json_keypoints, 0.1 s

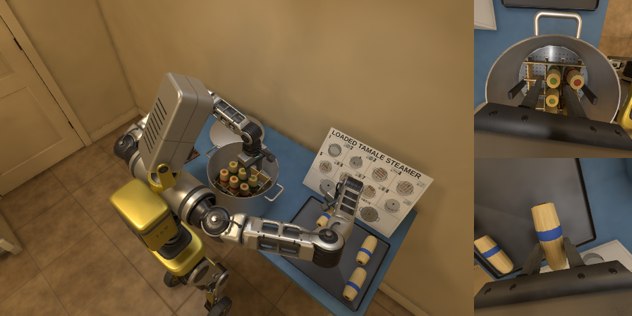R 458 -429 110, 1 8 -100, 15 99 8, 41. L 355 -106 212, 2 -8 -100, -99 16 -3, 43. Base. Camera -181 -513 1109, 47 43 -77, 66 -75 -2
{"right": {"points": [457.6, -439.3, 229.8, 453.8, -459.1, 107.6, 462.7, -399.3, 112.7]}, "left": {"points": [352.8, -96.6, 332.0, 324.4, -100.9, 211.3, 386.4, -111.2, 213.5]}, "base": [0.0, 0.0, 0.000]}

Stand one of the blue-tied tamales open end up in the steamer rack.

{"right": {"points": [442.7, -413.3, 257.3, 431.4, -413.8, 134.5, 453.8, -362.7, 145.4]}, "left": {"points": [355.2, -80.6, 355.5, 320.7, -89.6, 234.2, 393.3, -121.9, 242.2]}}
